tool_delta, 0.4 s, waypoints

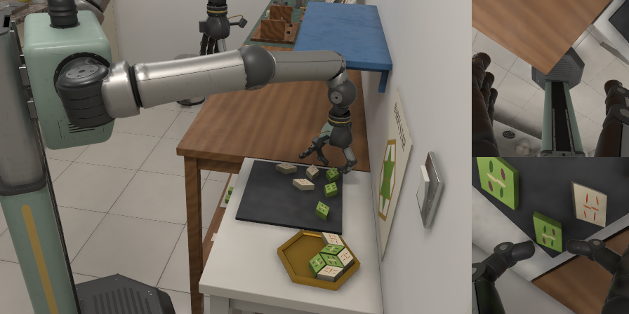R 295 699 1102, 2 100 -1, -68 2 73, 32, tips 0 -26 129, 23 98 133, 0 24 130, -23 102 129. L -48 468 1324, 0 100 0, 37 0 -93, 126, tips 0 76 145, 23 -74 147, 0 -74 147, -23 -74 147. Base. Camera 741, 1 52 86, 100 -2 0

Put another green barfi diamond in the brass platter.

R501499516500500501501t500500500i500505495m500500500r500499500 L500501500 B500500500
